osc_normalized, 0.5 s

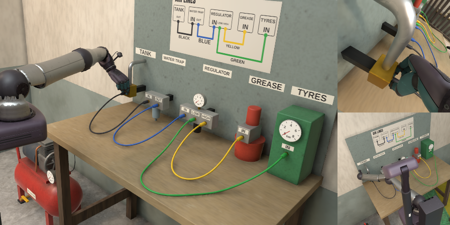R 713 280 116, 23 5 -97, 20 -98 0, 2, tips 12 37 123, 15 62 126, 7 45 63, -10 43 56, -22 42 51. Base. Camera -237 -1184 684, 61 70 -36, 77 -64 6

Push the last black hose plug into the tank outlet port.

[-0.007, -0.004, 0.007, 0.000, 0.000, 0.000, 1.00, 0.000, 0.000, 0.000, 0.000, 0.000, 0.000, 0.000, 0.000, 0.000, 0.000, 0.000, 0.000, 0.000, 0.000, 0.000, 0.000, 0.000, 0.000]
